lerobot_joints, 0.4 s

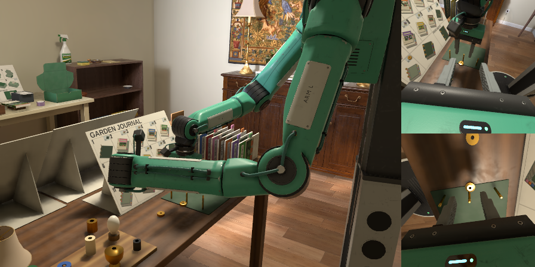R joints 34 5 -70 73 -146 82 -13, 491 52 83, 0 0 -100, 97 -26 0, 46. L joints 9 27 -9 79 97 -91 83, 498 228 206, -9 -93 -35, -99 11 -2, 46. Torso joints 882. Base. Camera 131 1123 612, 26 -92 -29, -96 -28 3
{"right_j1.pos": 34.5, "right_j2.pos": 4.8, "right_j3.pos": -70.4, "right_j4.pos": 72.7, "right_j5.pos": -146.2, "right_j6.pos": 82.4, "right_j7.pos": -13.4, "right_grip.pos": 42, "left_j1.pos": 9.3, "left_j2.pos": 26.9, "left_j3.pos": -8.9, "left_j4.pos": 78.6, "left_j5.pos": 96.9, "left_j6.pos": -91.0, "left_j7.pos": 83.2, "left_grip.pos": 42, "t1.pos": 882.1, "forward.pos": 0.0, "left.pos": 0.0, "turn_left.pos": 0.0}

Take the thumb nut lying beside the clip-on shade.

{"right_j1.pos": 34.5, "right_j2.pos": 4.6, "right_j3.pos": -70.5, "right_j4.pos": 71.7, "right_j5.pos": -146.2, "right_j6.pos": 81.7, "right_j7.pos": -13.8, "right_grip.pos": 42, "left_j1.pos": 9.3, "left_j2.pos": 26.9, "left_j3.pos": -8.9, "left_j4.pos": 78.6, "left_j5.pos": 96.9, "left_j6.pos": -91.0, "left_j7.pos": 83.2, "left_grip.pos": 42, "t1.pos": 882.1, "forward.pos": 0.0, "left.pos": 0.0, "turn_left.pos": 0.0}
